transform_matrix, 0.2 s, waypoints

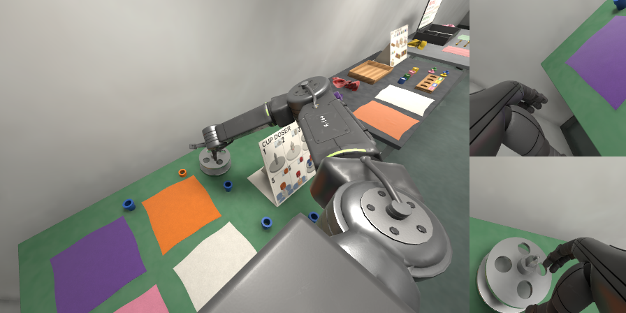R 568 -328 1002, 1 0 -100, 78 -63 1, 53, tips 13 7 104, 20 72 105, 6 72 106, -8 34 55, -18 33 50. L 368 433 1000, 0 0 -100, -100 0 0, 81, tips 13 10 103, 18 -89 104, 3 -90 105, -11 -90 102, -24 -88 86. Base. Head -40 48. Camera 113 -50 1567, 51 -43 -74, -64 -77 0
right matrix: 0.625 0.780 0.012 0.568 0.780 -0.625 0.001 -0.328 0.008 0.008 -1.000 1.002; gripper: 0.053; thumb: 0.013 0.007 0.104; index: 0.020 0.072 0.105; middle: 0.006 0.072 0.106; ring: -0.008 0.034 0.055; little: -0.018 0.033 0.050
left matrix: 0.000 -1.000 -0.002 0.368 -1.000 0.000 -0.002 0.433 0.002 0.002 -1.000 1.000; gripper: 0.081; thumb: 0.013 0.010 0.103; index: 0.018 -0.089 0.104; middle: 0.003 -0.090 0.105; ring: -0.011 -0.090 0.102; little: -0.024 -0.088 0.086
base: 0.000 0.000 0.000
head: -0.697 0.839

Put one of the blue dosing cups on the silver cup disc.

right matrix: 0.625 0.781 0.003 0.560 0.781 -0.625 0.005 -0.324 0.005 -0.001 -1.000 1.003; middle: 0.006 0.072 0.105; little: -0.017 0.033 0.049
left matrix: 0.000 -1.000 -0.001 0.369 -1.000 0.000 -0.001 0.432 0.001 0.001 -1.000 1.000
base: 0.000 0.001 -0.001
